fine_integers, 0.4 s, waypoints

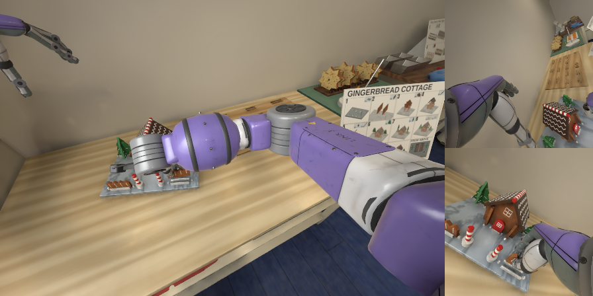R 520 -20 79, 0 0 -100, 95 -33 0, 3, tips 15 37 124, 24 55 125, 6 57 125, -10 42 56. L 650 151 374, 17 -20 -97, -63 74 -26, 96, tips 15 12 123, 21 -106 124, 4 -106 125, -13 -107 122. Base. Camera 161 -34 511, 64 -30 -71, -43 -91 0
51974,-1973,7889,25577,18233,-17,349,1458,3745,12423,2376,5499,12547,613,5688,12506,-993,4227,5593,65046,15113,37375,-10464,28435,-3769,9600,1508,1201,12308,2107,-10570,12422,399,-10624,12529,-1252,-10685,12157,0,0,0

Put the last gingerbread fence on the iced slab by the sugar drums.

51995,-1743,6223,25565,18255,52,0,1618,4870,12069,2225,4797,12332,569,5180,12290,-989,4190,5663,65033,15079,37406,-10458,28432,-3778,9600,1508,1201,12308,2107,-10570,12422,399,-10625,12529,-1252,-10685,12157,1,-1,0
